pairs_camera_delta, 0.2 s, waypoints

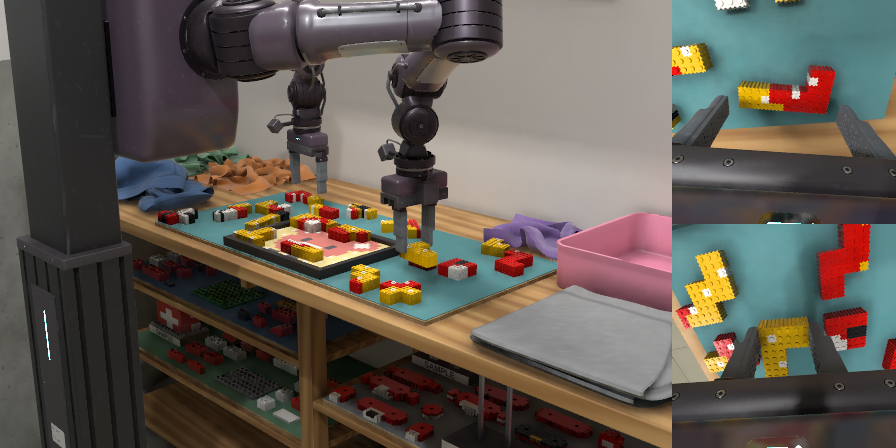R 135 31 1545, 2 96 28, 82 -18 54, 46. L -63 -94 2068, 2 96 28, -53 -22 82, 107. Base. Camera 538, -2 -96 -28

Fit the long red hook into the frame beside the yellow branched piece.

R: position x=-33 y=-13 z=+31 rotation rx=+0.2 ry=+10.1 rz=+3.0 grip=-10 | L: position x=+0 y=+1 z=+1 rotation rx=-0.1 ry=+0.0 rz=+0.1 | base forward=+0 left=+0 turn_left=+0.0
